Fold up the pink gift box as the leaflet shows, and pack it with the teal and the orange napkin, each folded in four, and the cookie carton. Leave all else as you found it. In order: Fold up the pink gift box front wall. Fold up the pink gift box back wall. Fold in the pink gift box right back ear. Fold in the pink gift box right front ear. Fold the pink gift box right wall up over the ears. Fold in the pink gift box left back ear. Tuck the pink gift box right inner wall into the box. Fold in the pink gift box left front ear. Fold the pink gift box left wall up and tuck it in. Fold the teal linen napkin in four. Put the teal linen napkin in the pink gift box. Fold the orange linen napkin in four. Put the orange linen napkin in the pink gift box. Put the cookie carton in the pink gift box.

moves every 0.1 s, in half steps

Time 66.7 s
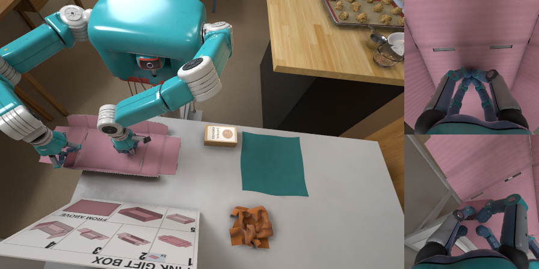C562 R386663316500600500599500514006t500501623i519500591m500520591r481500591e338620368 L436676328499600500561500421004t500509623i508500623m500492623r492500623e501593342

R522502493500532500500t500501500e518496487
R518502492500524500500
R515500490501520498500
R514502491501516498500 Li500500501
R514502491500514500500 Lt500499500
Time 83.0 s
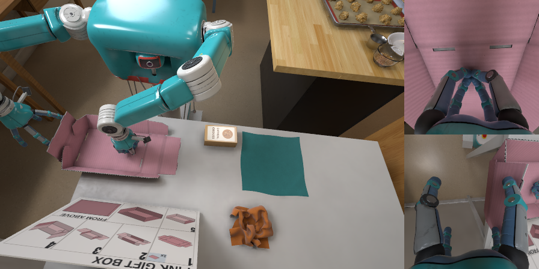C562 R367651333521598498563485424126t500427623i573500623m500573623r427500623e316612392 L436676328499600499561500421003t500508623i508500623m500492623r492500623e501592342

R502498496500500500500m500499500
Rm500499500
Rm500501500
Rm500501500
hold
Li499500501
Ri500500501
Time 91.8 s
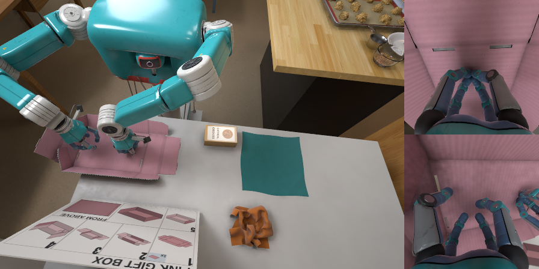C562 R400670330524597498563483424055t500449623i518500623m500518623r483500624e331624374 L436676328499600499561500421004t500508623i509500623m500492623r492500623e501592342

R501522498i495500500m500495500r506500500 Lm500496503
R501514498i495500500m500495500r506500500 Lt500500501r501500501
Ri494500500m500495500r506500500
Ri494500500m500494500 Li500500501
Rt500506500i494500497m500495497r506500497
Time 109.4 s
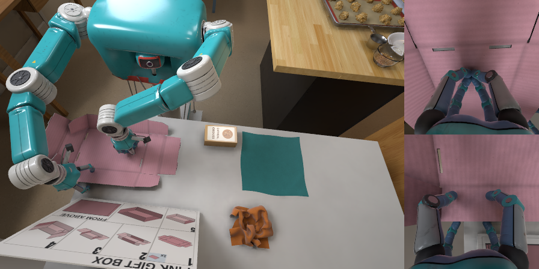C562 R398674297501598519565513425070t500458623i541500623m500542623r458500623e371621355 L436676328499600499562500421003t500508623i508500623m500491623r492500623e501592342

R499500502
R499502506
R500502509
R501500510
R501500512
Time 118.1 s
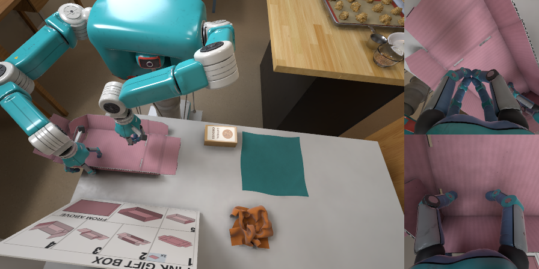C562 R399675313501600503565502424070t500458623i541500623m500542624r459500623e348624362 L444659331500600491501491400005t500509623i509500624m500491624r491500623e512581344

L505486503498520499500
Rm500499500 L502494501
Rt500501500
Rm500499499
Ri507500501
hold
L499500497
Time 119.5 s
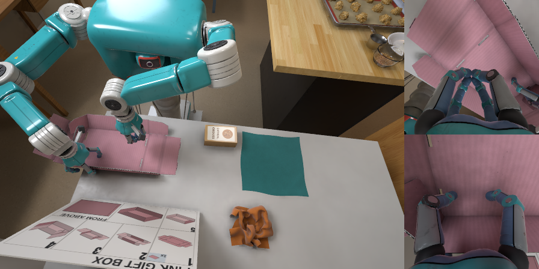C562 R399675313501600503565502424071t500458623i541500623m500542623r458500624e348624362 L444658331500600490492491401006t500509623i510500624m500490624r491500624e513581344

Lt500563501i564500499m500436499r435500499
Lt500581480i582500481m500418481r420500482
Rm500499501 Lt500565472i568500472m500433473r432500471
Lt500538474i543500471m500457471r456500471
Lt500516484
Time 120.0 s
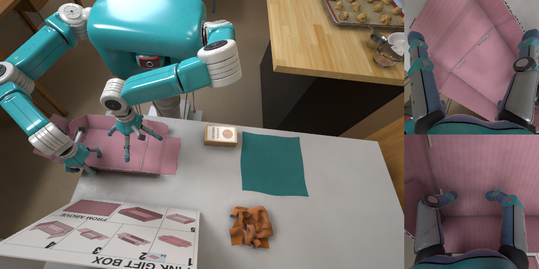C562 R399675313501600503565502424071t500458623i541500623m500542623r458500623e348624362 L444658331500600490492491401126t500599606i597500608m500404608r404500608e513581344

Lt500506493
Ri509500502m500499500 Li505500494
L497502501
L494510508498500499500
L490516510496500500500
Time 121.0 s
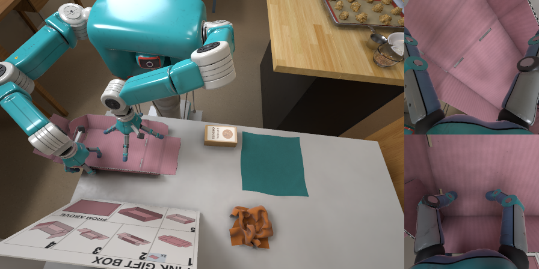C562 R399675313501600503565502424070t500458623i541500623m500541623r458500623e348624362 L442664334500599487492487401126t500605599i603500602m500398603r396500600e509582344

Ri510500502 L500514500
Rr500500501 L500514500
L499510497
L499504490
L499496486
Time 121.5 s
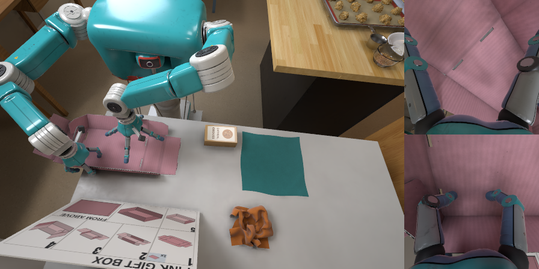C562 R399675313501600503565502424070t500458623i541500623m500541623r458500624e348624362 L442667334500599487492487401126t500605599i603500602m500398603r396500600e509584343

Rm500500501r501500500 L499492486
L500490484m500496496
L500490484m500496495
L498490483
Ri511500502 L498492483m500497496
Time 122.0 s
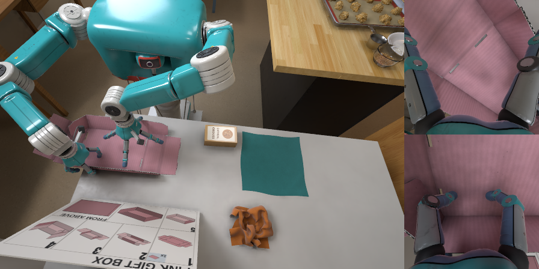C562 R399675313501600503565502424071t500458623i541500623m500542623r458500624e348624362 L442665330500599487492487401126t500605599i603500602m500396600r396500600e509585343

Rr502500499 L498494483m500497496
Rt500502501 L498494483
L499494486m500498497
L499496488m500499498
L498500492502500501500m500499499
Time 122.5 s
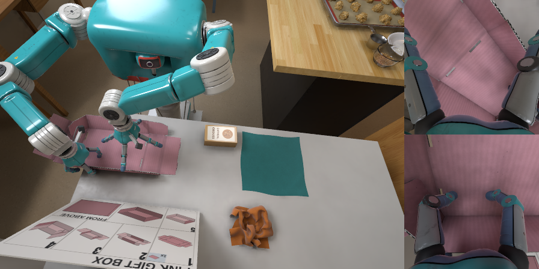C562 R399675313501600503565502424070t500458624i541500623m500542624r460500623e348624362 L442664326500599487492487401126t500605599i603500601m500396600r396500600e509586343

Rt500502500r499500500 L497502496507500499500
L500506500510500499500
L500506500509500500500
Rm500499500 L500506500509500500500
Rm500499500 L500506500510500499500
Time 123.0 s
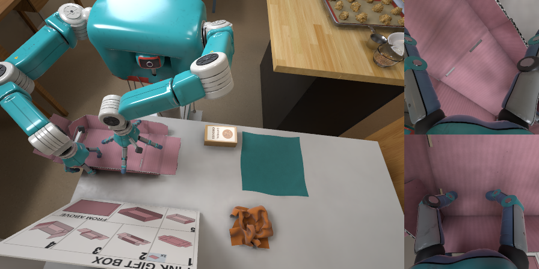C562 R399675313501600503565502424070t500458623i541500623m500542624r459500623e348624362 L441666325500600493492493401126t500605599i603500601m500396600r396500600e509589342

Ri512500502m500499499r499500501 L500506500510500499500
L500506500509500500500
Rm500499499 L500504500507500499500
Ri512500501
hold
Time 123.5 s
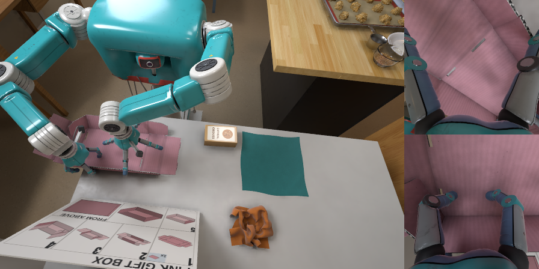C562 R399675313501600503565502424069t500458623i541500623m500541622r457500624e348624362 L442668326501600501492501400126t500605599i603500601m500396600r396500600e508592341

Rt500502499r501500500
hold
R499522502495500502500m500500501
R500520504492500502500
R500520504489500503500m500500501
R501520503486500504500t500501501
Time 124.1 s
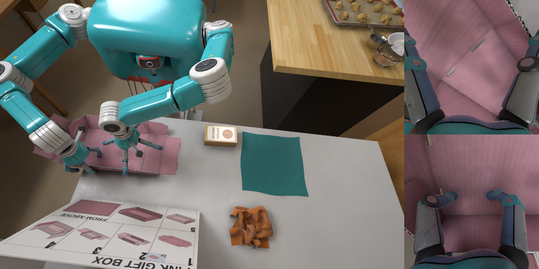C562 R399675313501600499565498424070t500459622i542500623m500542623r458500624e347624363 L442668326501600501492501400126t500605599i604500601m500396600r396500600e508592341

R501522503486500504500r501500499
R501522503486500504500i511500502
R501522503487500502500r501500499
R499522502489500503500
hold
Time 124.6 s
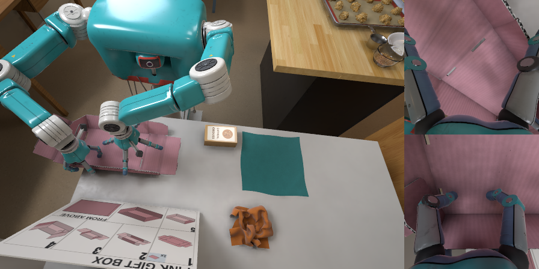C562 R399675313500600492565494425070t500459623i542500623m500542623r459500623e345623364 L442668326501600501492501400126t500605599i604500601m500396600r396500600e508592341

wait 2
Rr500500501
hold
R499524502495500502500
Rm500500499
Rt500500501
Ri510500502 L500492500497500501500
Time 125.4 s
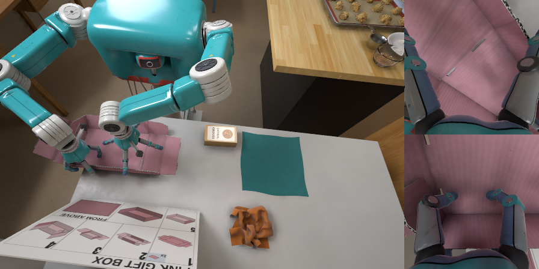C562 R399674313500600491565494425070t500459623i542500623m500542623r458500623e344623364 L442668326501600501492501400126t500605599i604500601m500396600r396500600e508592341

R500522500 L500482504493500501500
L499474506488500501500
Rm500500501 L499470506487500500500
L502472505488500501500
L502472505487500502500e507466513
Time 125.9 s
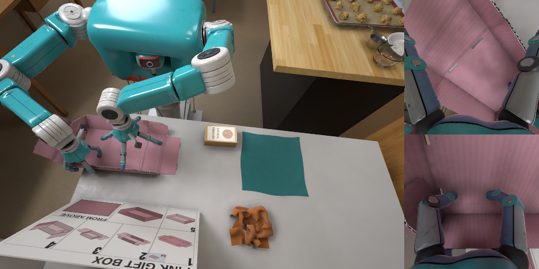C562 R399674313500600491565494425070t500459623i542500623m500542623r458500623e344623364 L442661327500600490492490401126t500605599i604500600m500396600r396500600e510585343

L500476509486500501500
Rm500499500 L499482518484500500500
L501488523482500499500
L501488523481500501500
L501488523483500502500
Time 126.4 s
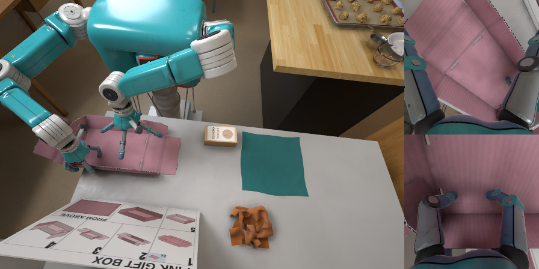C562 R399674313500600491566494425070t500459623i542500623m500542623r458500623e344623364 L442657332499597474492474404126t500605599i604500600m500396600r396500600e509577347

L501488523483500502500
Rt500499501m500498500 L501494519486500501500
Rt500499500 L501504510491500500500
L502512501
L500516500
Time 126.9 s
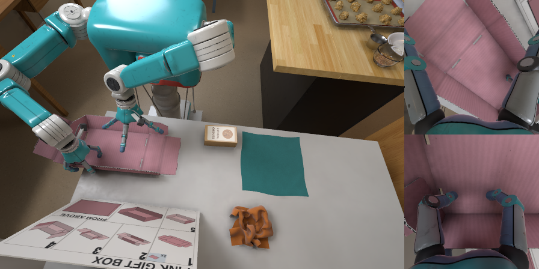C562 R399674313500600491566493425070t500459623i542500623m500541623r458500623e344623364 L442658336499594466492466406126t500605599i604500600m500396600r396500600e507573349

Rr501500499 L500516500497500501500
Ri510500502 L500514500
L500514500
L500514500498500499500
L499510497
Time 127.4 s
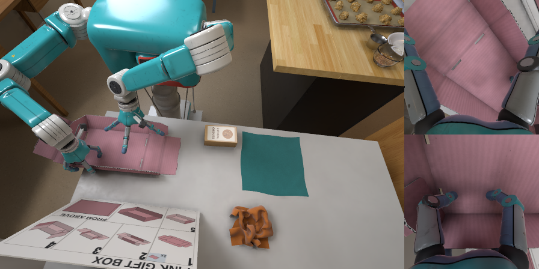C562 R399674313500600491566493425070t500459623i542500623m500541623r459500622e344623364 L442663336499593464492464407126t500605599i604500600m500396600r396500600e505575349

L499504493
Rr499500501 L499500488e499498502
L499498488
L497496489
L499494490
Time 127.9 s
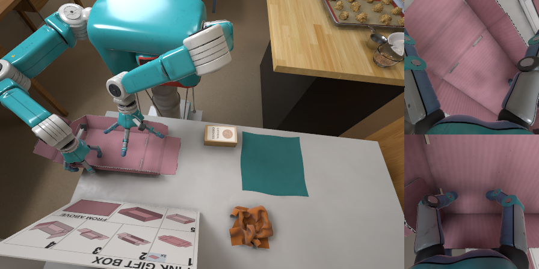C562 R399674313500600491566493425070t500459623i542500623m500541623r458500623e344623364 L442663333499593464492464407126t500605599i604500600m500396600r396500600e505575349

Ri509500501m500499499 L499494490
L499494490
Rt500499501 L499494490
Rr501500500 L499494488
Rm500500501 L499494488m500498498
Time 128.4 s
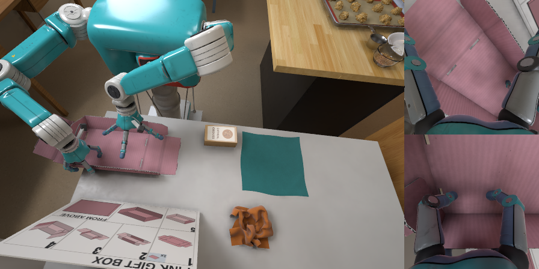C562 R399674313500600491566493425069t500459623i542500623m500541622r458500623e344623364 L442662331499593464492464407126t500605599i604500600m500396600r396500600e506575348

Rm500501501 L499494488
Rt500498501 L498494487m500498497
L500494484m500497496
Rr501500500 L499496481
L499496481m500498497
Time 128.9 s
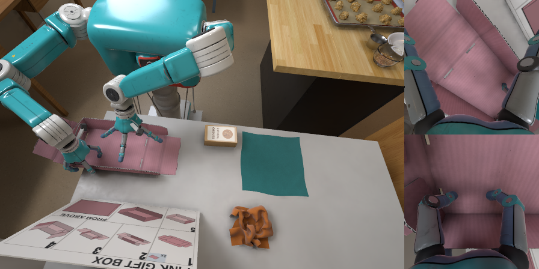C562 R399674313500600491565494425070t500459623i542500623m500542623r458500623e345623364 L442661328499593464492464407126t500605599i604500600m500395599r396500600e506576348

L499498486
Rm500499500
Rr502500500 Lm500498497
hold
hold
L499504497506500501500
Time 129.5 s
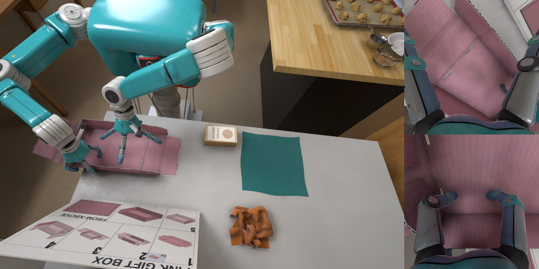C562 R399674313500600491565494425070t500459623i542500623m500542623r459500623e345623364 L442661326499593464492464407126t500605599i604500600m500395599r396500600e507576348

L499510497513500500500
Ri508500502 L500514496519500499500
L499514497519500499500
L499512497519500499500
Rm500498500r500500499 L499512497517500498500
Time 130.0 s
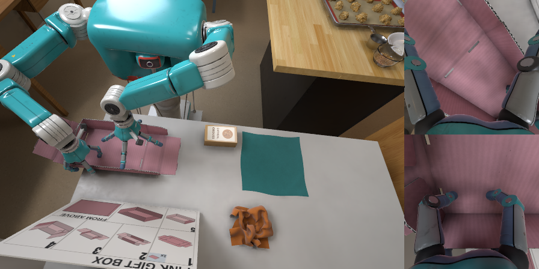C562 R399674313500600491566494425070t500459623i542500623m500542623r459500623e345623364 L442664326499598479492479402126t500605599i604500600m500395599r396500600e508582344

Rt500497500 L499512497514500499500m500497496
L499510497514500499500
L501510498514500499500
L501510498514500499500
Rm500499500r500500501 L501508498512500499500
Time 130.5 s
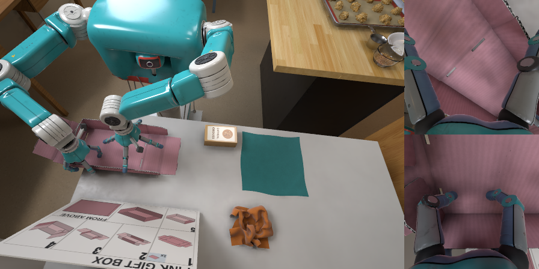C562 R399674313500600491566493425070t500458623i542500623m500541623r459500622e344623364 L442668327501600495492495400126t500605599i604500600m500395600r396500600e508588342

L498506499509500500500
Rr500500501 L498504499507500499500
Lm500497495
L501500498
hold
Lm500497495
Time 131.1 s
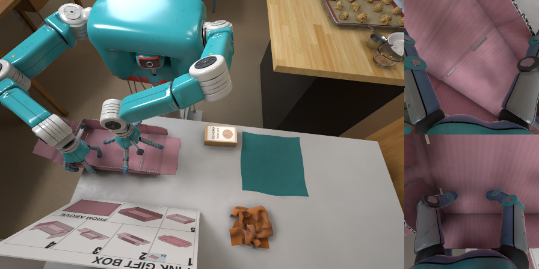C562 R399674313500600491566493425070t500458623i542500623m500541623r458500623e344623364 L442669327501600499492499400126t500605599i604500600m500395599r396500600e508590341

hold
Ri508500501 Li497500504m500498498r504500504
Li488500510m500499499r512500510
Rm500500499 Lm500499499
R499522502 Li489500508r509500506
Lt500499501i502500499m500501502r497500498
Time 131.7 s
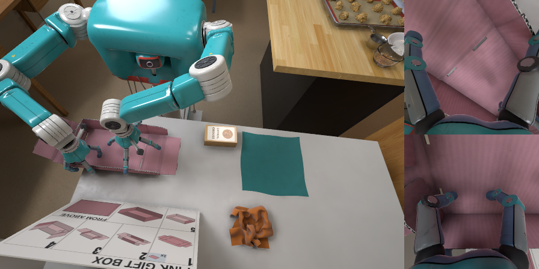C562 R399674313500600491566493425070t500458623i542500623m500541623r458500623e344623364 L442669327501600499492499400126t500605599i592500611m500396601r408500611e508590341

Rt500497502m500500501 Lt500497503i500500501m500505505r499500500
Rm500500501 Lt500497504i498500502m500506506r502500502
Lm500503503r504500503
Rt500497501
Ri507500502 Lm500500501r501500501
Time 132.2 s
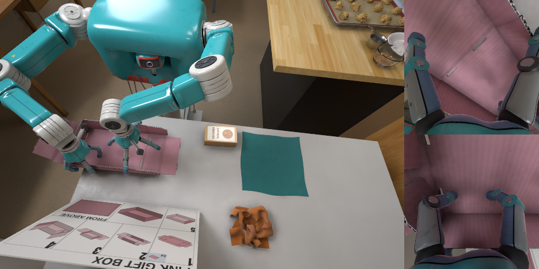C562 R399674313499600491565494425070t500459623i542500623m500542623r458500623e345623364 L442668327501600499492499400126t500603601i591500612m500400604r408500612e508590341

Rr501500499 Lt500497504i496500503m500504504r504500503
hold
Lt500498502r504500502
Rr499500500 Li498500501
Lt500498502
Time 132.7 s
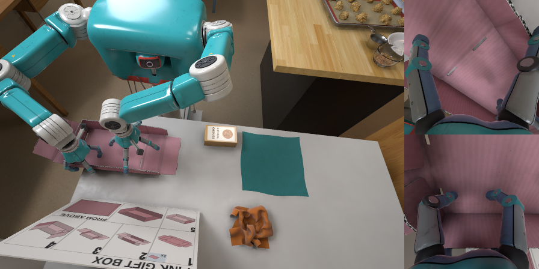C562 R399674313500600491566493425070t500458623i542500623m500542623r459500623e344623364 L442668327501600499492499400126t500602602i587500615m500400604r413500614e508590341

L498504499500500500500
hold
Rt500497500 L500504500
hold
R498518499499502502500
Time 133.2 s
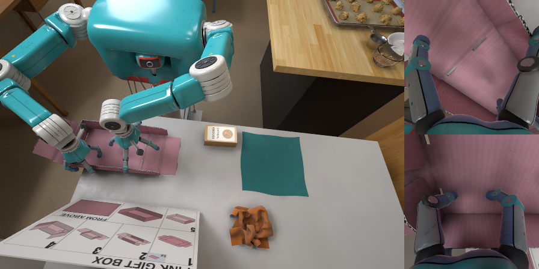C562 R399674313500600491566493425070t500458623i542500623m500542623r459500623e344623364 L442668327501600500492500400126t500602603i586500615m500400605r413500614e508590341

R499510497504502502500
R498504495506502501500 L500506500
R498496495506502501500i507500501
R502490496504502502500t500501500 L501506503
R501484494504502502500t500502500i502500500
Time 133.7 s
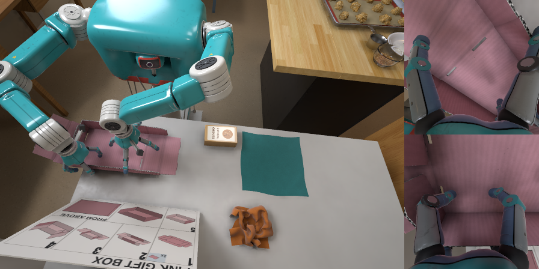C562 R399674312500600498565498424072t500456623i548500624m500542623r459500623e347623363 L442668327501600500492500400126t500602603i586500615m500400604r413500614e509590341

R499478493i496500499
R499476490t500502500i494500499
R499476490500500500500
R499476493
R500474496
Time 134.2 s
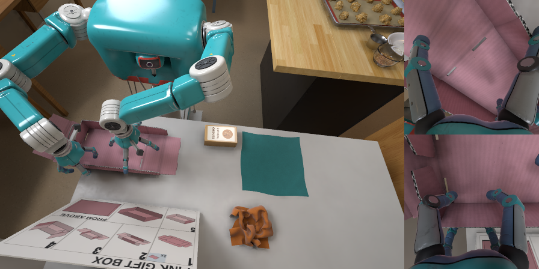C562 R398668310500600499564499423070t500458623i543500624m500542623r459500623e348620362 L442668327501600500492500400126t500602603i586500615m500400605r413500614e509590341

R499474497i499500500
R501474498
R500474500
R500472500
R500472500
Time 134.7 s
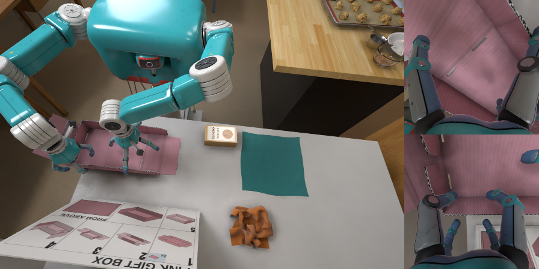C562 R398661309500600498564499423070t500458623i542500624m500542623r459500623e349617361 L442668327501600500492500400126t500602603i586500615m500400605r413500614e509590341

R500474500
R500476500
R500484500
R500492500
hold
hold
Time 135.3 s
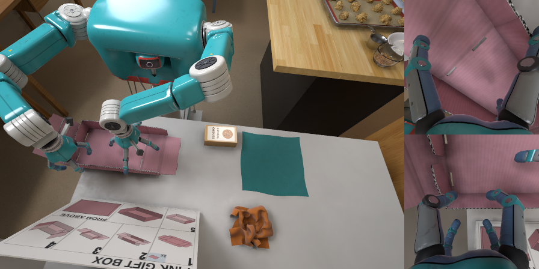C562 R398657309500600498564499423070t500458623i542500624m500542623r459500623e350614361 L442668327501600500492500400126t500602603i586500615m500400605r413500614e509590341

hold
hold
R501498503
hold
R500498504
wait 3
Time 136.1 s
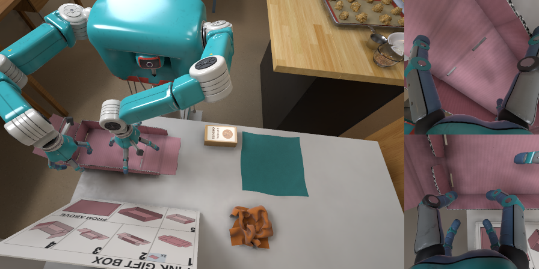C562 R398657309500600498564499423070t500458623i542500624m500542623r459500623e349615361 L442668327501600500492500400126t500602603i586500615m500400605r413500614e509590341

R488482514501500498500
R476468528500500496500
R468464535
R468468535500500496500
R465472531499500493500e457486529
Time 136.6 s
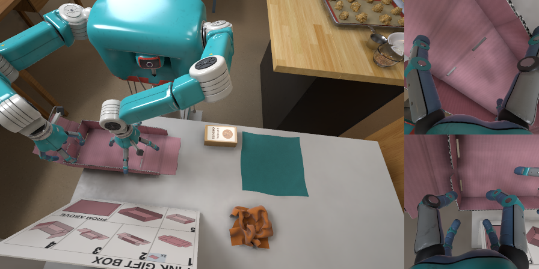C562 R392651316502600498564497423070t500458623i542500624m500542623r458500623e341612366 L442668327501600500492500400126t500602603i586500615m500400605r413500614e509590341

R461476531500500491500
R457480529500498491500
R455484528500498491500
R455486526499500490500
R455488526499500488500
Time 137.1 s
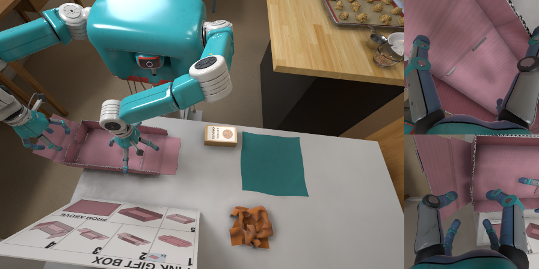C562 R381646323511599497564491424070t500458623i542500624m500542623r458500623e329611376 L442668327501600500492500400126t500602603i586500615m500400605r413500614e508590341

R452492526500500484500
R450498525499500477500
R446504525497500471500
R446506525497500471500
R449506523497500471500
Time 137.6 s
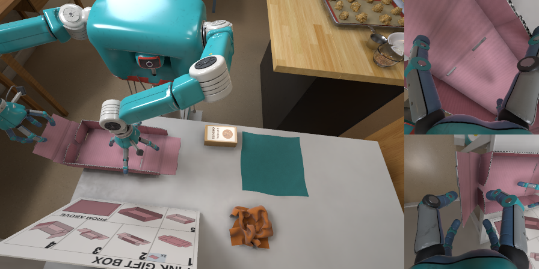C562 R368646330532595496561476424070t500458623i542500624m500542623r458500623e316614392 L442668327501600500492500400126t500602603i586500615m500400605r413500614e508590341

R451508519499500472500
R455512517498500474500e475504555
R461516513497500476500
R465518511497500476500
R468522508497500476500
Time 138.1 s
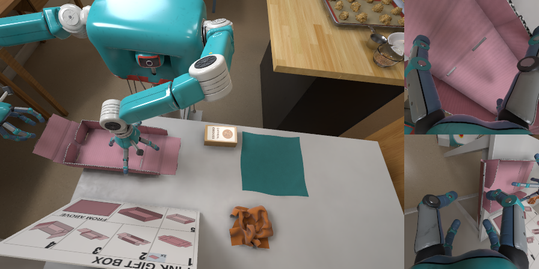C562 R357650334554584494553461425070t500458623i542500624m500542623r458500623e309616406 L442668327501600499492499400126t500602603i586500615m500400604r413500614e508590341

R472522505497500476500
R477524506499500477500
R485526503499500481500
R494526503499500486500
R499528502499500486500
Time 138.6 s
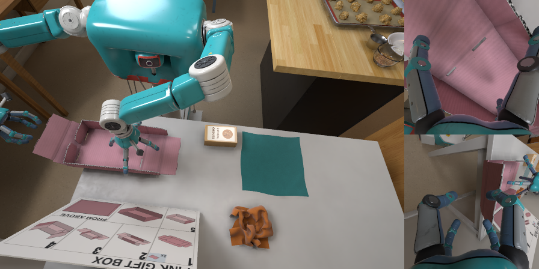C562 R352657335569572493545450426070t500458623i542500624m500542623r458500623e308622410 L442668327501600499492500400126t500602603i586500615m500400604r413500614e508590341

R503528499498500487500
R504528500499500488500
R504526500499498488500e501520498
R502516501
hold
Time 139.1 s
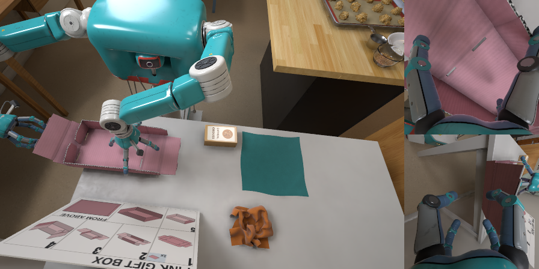C562 R353665335576564493540445426070t500458623i542500624m500542623r458500623e308628410 L442668326501600500492500400126t500602603i586500615m500399604r413500614e509590341

R502494501
hold
hold
R509496500
R519494499
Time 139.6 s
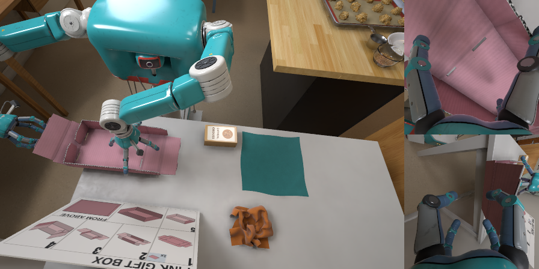C562 R354665335576565493540445427070t500458623i542500624m500542623r458500623e308628410 L442668327501600499492499400126t500602603i586500615m500399604r413500614e509590341

R523494499
R522494501
R521486500500500504500
R519478499500502509500
R519474499502502513500
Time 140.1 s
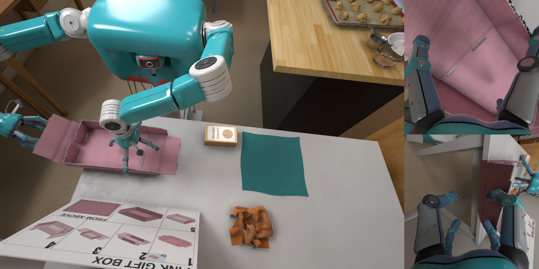C562 R360662334574567493541446426070t500458623i542500624m500542623r458500623e309626409 L442668326501600499492499400126t500602603i586500615m500399604r413500614e509590341

R521474500501500514500
R523474499500500516500
R523476499500500516500
R523478499503500515500
R525478500503500515500
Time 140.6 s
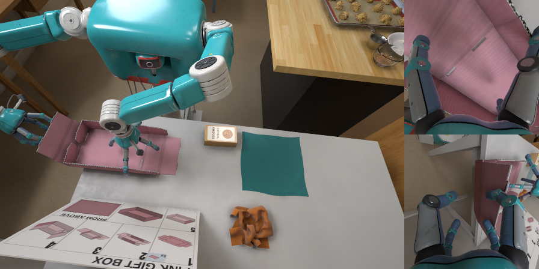C562 R365657334563577493548454425070t500458623i542500624m500542623r458500623e309622406 L442668327501600499492499400126t500602603i586500615m500399604r413500614e509590341

R526480498500500516500
R528480499500500516500
R528482499503500515500
R528484499503500515500
R528486499500500516500
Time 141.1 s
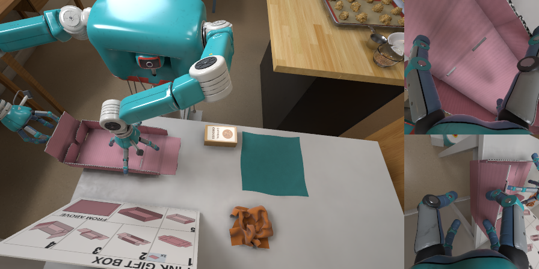C562 R372653333551586495554463425070t500458623i542500624m500542623r458500623e312619399 L442668327501600499492499400126t500602603i586500615m500399604r413500614e509590341

R528488499500500516500
R528486499501500519500i500500499
R528486499501500523500
R523490499502500522500
R521494500502500517500i501500500
